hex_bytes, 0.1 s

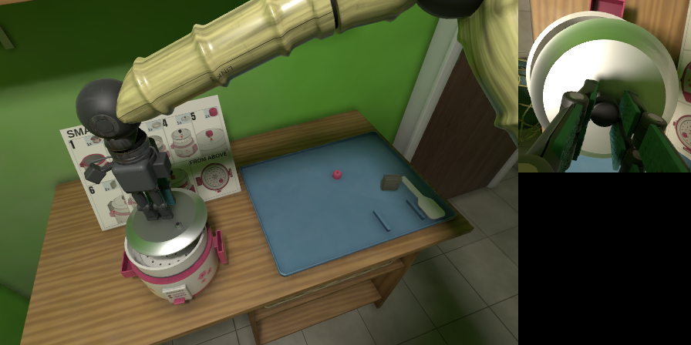R -229 459 351, 0 100 -1, -7 1 100, 24. Base. Camera 1531, -4 73 68, 100 6 0

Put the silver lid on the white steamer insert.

8097E8804800800800FFF800800800
